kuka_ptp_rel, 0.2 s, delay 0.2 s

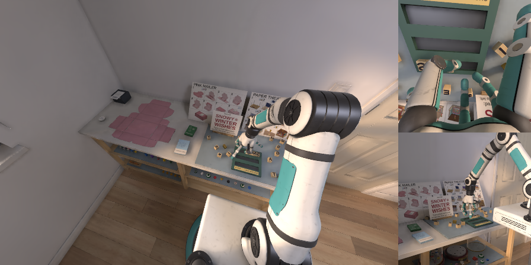R joints -8 33 111 0 35 -32, 549 67 69, 0 0 -100, 77 64 0, 34, tips 0 -25 146, 112 -37 130, 15 20 146, -15 21 146, -112 -36 130. Torso joints 688. Base. Camera 15 210 828, 59 19 -78, 30 -95 0

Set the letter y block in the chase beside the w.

PTP_REL {A1 -4.09, A2 -0.15, A3 -0.45, A4 -0.12, A5 0.64, A6 -16.05}
GRIP(35.4)
